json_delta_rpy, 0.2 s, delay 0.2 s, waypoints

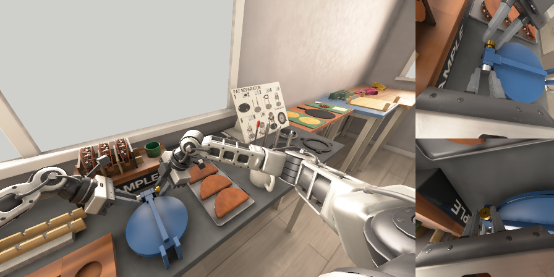R 505 -110 43, 27 48 -84, -95 -2 -32, 26. L 506 -22 37, -8 -71 -70, -99 -3 14, 21. Base. Head -32 30. Camera 116 -49 444, 73 -46 -50, -54 -84 0

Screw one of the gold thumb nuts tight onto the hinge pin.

{"right": {"position": {"x": 4.4, "y": -0.5, "z": 0.0}, "rotation": {"roll": -0.4, "pitch": 26.1, "yaw": 0.1}, "grip": 0.14}, "left": {"position": {"x": 0.5, "y": 0.1, "z": -0.5}, "rotation": {"roll": 0.8, "pitch": -24.9, "yaw": 0.0}, "grip": 0.23}, "base": {"forward": -0.1, "left": 0.0, "turn_left": -0.1}, "head": {"pan": 0.1, "tilt": 0.0}}
